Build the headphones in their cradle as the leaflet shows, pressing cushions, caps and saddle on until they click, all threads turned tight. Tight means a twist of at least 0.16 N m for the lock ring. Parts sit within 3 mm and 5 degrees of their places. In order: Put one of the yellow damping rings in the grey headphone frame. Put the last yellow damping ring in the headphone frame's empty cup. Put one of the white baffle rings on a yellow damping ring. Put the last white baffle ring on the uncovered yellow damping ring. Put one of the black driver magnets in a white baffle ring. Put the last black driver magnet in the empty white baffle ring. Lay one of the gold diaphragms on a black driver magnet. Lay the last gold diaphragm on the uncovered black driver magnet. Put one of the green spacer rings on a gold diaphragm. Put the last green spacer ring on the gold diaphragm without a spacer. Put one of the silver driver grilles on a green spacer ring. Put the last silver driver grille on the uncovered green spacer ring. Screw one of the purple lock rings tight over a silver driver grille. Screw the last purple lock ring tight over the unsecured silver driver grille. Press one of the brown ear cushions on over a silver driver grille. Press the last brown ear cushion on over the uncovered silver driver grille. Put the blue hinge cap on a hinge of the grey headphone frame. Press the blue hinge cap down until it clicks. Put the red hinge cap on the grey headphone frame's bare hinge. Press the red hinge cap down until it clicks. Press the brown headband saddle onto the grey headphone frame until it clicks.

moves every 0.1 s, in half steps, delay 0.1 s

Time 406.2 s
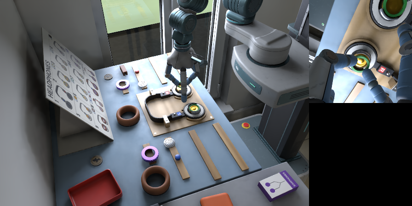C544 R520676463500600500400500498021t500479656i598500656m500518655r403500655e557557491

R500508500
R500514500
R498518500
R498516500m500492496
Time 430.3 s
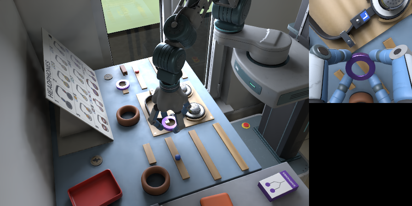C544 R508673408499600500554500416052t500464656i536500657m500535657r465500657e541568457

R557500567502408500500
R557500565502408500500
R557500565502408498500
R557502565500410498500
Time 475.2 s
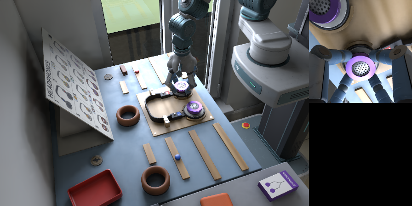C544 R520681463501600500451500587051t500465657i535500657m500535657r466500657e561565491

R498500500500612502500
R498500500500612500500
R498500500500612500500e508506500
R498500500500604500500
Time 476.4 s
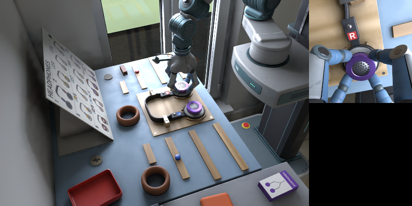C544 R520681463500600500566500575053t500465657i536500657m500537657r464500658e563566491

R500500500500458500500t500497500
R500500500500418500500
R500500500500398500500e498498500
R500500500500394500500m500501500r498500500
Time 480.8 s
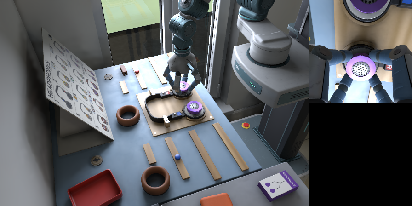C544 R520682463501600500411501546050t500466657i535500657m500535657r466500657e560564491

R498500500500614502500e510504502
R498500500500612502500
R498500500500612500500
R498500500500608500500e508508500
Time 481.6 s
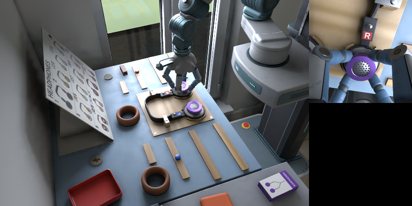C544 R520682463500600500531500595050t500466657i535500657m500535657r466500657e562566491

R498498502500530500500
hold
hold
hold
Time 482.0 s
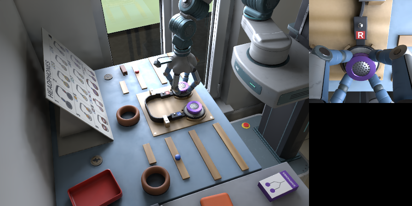C544 R520682463500600499546501589050t500466657i535500657m500535657r466500657e563566491

Rt500506498i492500497m500491497r509500497
Rt500499500i501500500m500501500r501500500
Rt500498500i502500500m500502500r498500500
R500500500t500496500i504500500m500504500r496500500
R500500500t500496500i504500500m500504500r496500500
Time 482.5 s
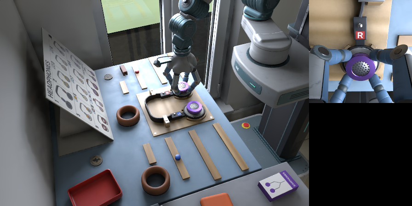C544 R520682463500600499546501589055t500464657i537500657m500538657r463500658e563566491

Ri503500500m500503500
Rt500498500r498500500
Rt500498500i501500500
Rr499500500
hold
Ri501500500r499500500
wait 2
R500476500
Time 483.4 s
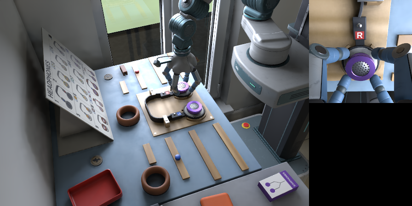C544 R520682463500600499547501588063t500459657i541500657m500541657r459500658e563566491

R498452496500498500500
R494450478500492500500
R489464454502484500500t500494500i506500500m500507500r494500500
R480482426502474500500t500482500i518500500m500519500r482500500e479514466
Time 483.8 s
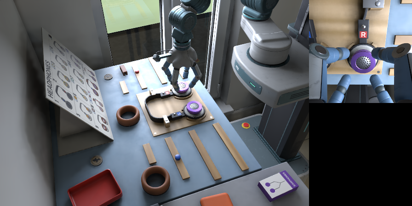C544 R519673460500600499544501590064t500459657i541500657m500541657r458500658e565563493

R474494403500464500500t500483500i518500500e465526451
R472500393500458498500t500488500r487500500
R470500391500456500500
R472500391500456500500
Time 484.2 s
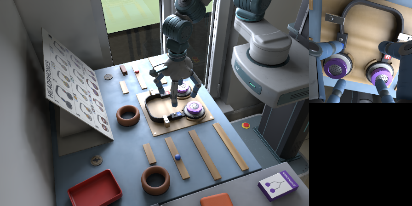C544 R514672440501600500518500598099t500441657i559500657m500559657r441500658e558567483

R472500391498456500500
R472502391498458502500
R472502391498458502500
R472500391498456500500e460542429
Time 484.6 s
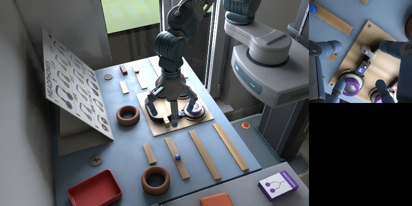C544 R508672417500600500487500599100t500440657i560500657m500560657r440500658e548573469

R470500391500456500500e462544427
R472500393500458502500e464542421
R472500389498458502500e464542419
R472498391498458502500
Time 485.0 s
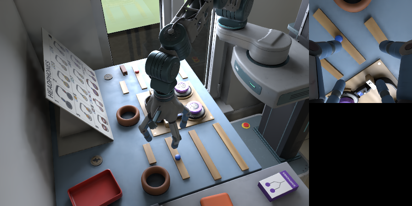C544 R502672394501600501456500590100t500440657i560500657m500560657r440500658e539582453

R472502393498458500500
R472502391498458500500
R472504397498460502500
R480512420498472502500
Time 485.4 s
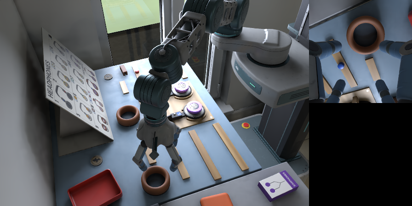C544 R496672371501600500431501572100t500440657i560500657m500560657r440500658e532591434

R487520448500484502500
R493514476
hold
hold
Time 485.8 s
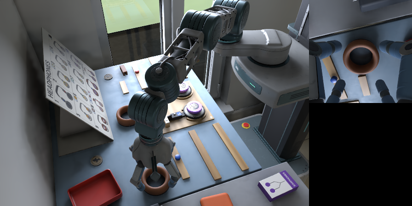C544 R493675361501600501423500564101t500440657i560500657m500560657r440500658e529597422

R500500502
hold
R500510500
R498526502
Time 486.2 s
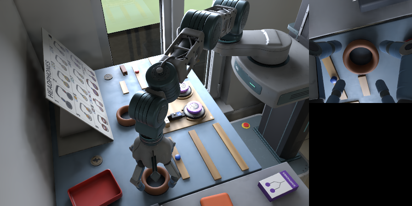C544 R493675361500600500423500564101t500440657i560500657m500560657r440500658e529597423

R498540504e498522502
R498544502e498530502
R500540500e498524498
R500528500
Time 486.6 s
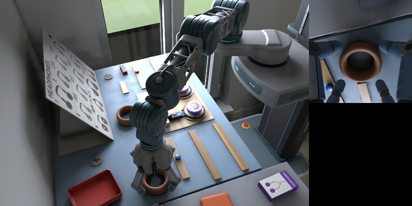C544 R493683362500600500423500564101t500440657i560500657m500560657r440500658e529601422

R500518500
hold
hold
hold
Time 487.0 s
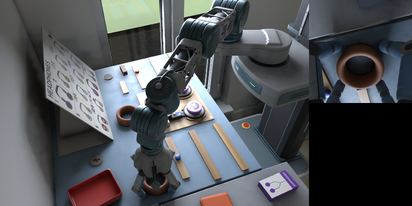C544 R493686362500600500423500564101t500440657i560500657m500560657r440500658e528603422

Rt500512500i488500500m500488500r511500499
hold
Rt500511500i488500500m500489500r512500500
Rt500504499i493500499m500493499r507500499
Rt500511498i482500497m500481496r518500497
Rt500519495i470500492m500469491r529500492
Rt500520495i469500491m500468490r531500491
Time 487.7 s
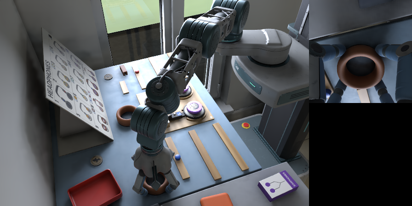C544 R493686362500600500423500564081t500451657i550500657m500550657r450500657e528603422

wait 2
R500472502
R502444504
R506426514
R515428528
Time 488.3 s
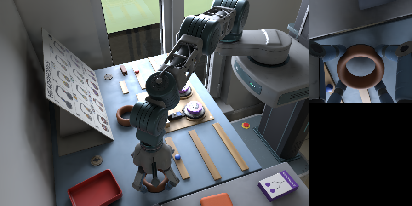C544 R493681362500600500423500564080t500451657i550500657m500550657r450500657e529600423

R529450557
R542476583e534458585
R550492601500498498500
R554496603
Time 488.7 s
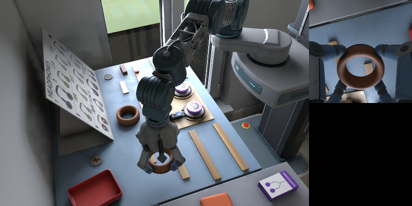C544 R499670373500600500423500564080t500451657i550500657m500550657r450500657e534590435

R554500603
R554500603
R554500605
R554500603
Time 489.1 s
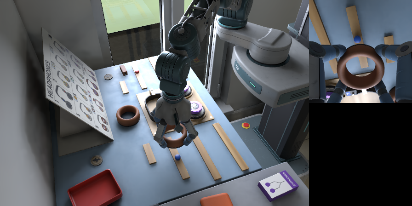C544 R510670395500600499423500564080t500451657i550500657m500550657r450500657e544580454

R554500603
R552500603502498500500
R552500603
R550504597e539454559
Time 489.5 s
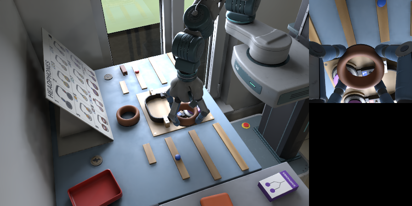C544 R521670417499600499422500563080t500451657i550500657m500550657r450500657e556570470

R538516573e519466538
R523526547e504484516
R510520522e498498502
R504508506500500498500
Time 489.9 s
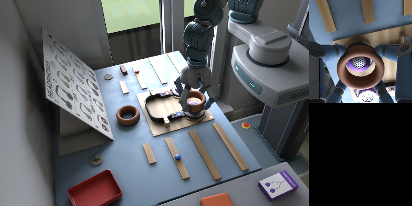C544 R529673432499600500422500563080t500451657i550500657m500550657r450500657e562563479

hold
hold
R498510500
R498522500
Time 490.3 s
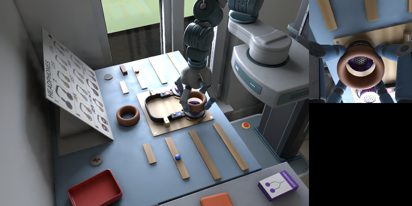C544 R530674433500600500422500563080t500451657i550500657m500550657r450500657e562563479

R498526500
R500526500
R500524502
R500524500
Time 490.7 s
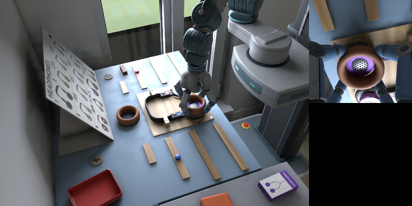C544 R529679433500600500422500563080t500451657i550500657m500550657r450500657e560565477

R500520500
R500516500
R500516500
R500522500
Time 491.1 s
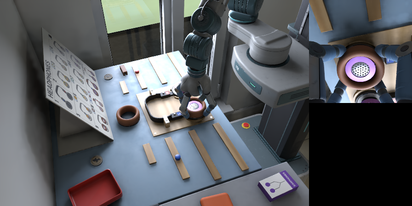C544 R530682433500600500422500563080t500451657i550500657m500550657r451500657e559566475

hold
R498518502
R498508502
R498498502
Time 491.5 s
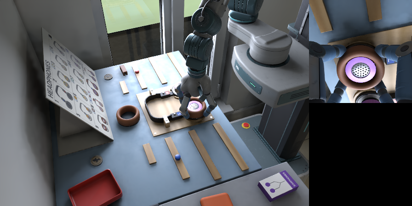C544 R530683433500600500422500563080t500451657i549500657m500550657r450500657e558566475

R498496502
hold
hold
R500500500
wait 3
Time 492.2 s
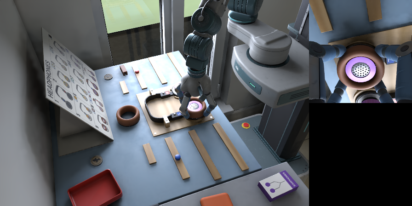C544 R530682433500600500422500563082t500450657i551500657m500551657r449500657e559566475

Rt500512498i481500496m500481496r519500496
Rt500502500i497500500m500497500r503500500
Rt500498500i502500500m500502500r498500500
Rt500496500i504500500m500504500r496500500
Rt500492500i507500500m500507500r493500500
Rt500492500i507500500m500507500r493500500
Rt500495500i505500500m500504500r495500500
Rt500499500i502500500
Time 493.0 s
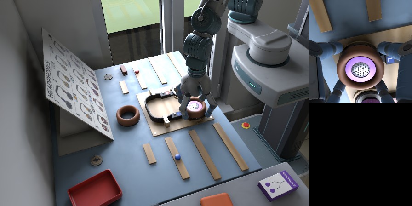C544 R530682433500600500422500563097t500442657i557500657m500558657r443500657e559566475

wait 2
R500474500
R496448500
R486438500
R472448499500498500500t500498500i502500500m500502500r498500500
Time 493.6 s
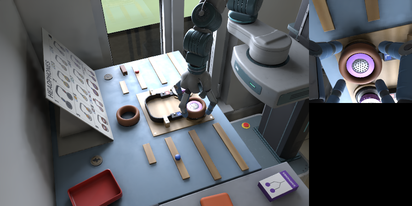C544 R529677433500600500422500563098t500442657i558500657m500558657r442500657e560564477

R442470497500496500500
R414488496502496500500
R396500494502494500500
R392500494500494500500e436532481
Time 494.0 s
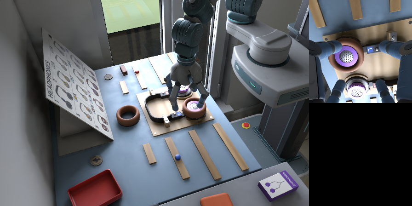C544 R518670433500600500421500561101t500440657i560500657m500560657r440500657e556563478

R392500494500494500500e438538483
R392500496500494500500
R390502494500494502500
R390502494500494502500
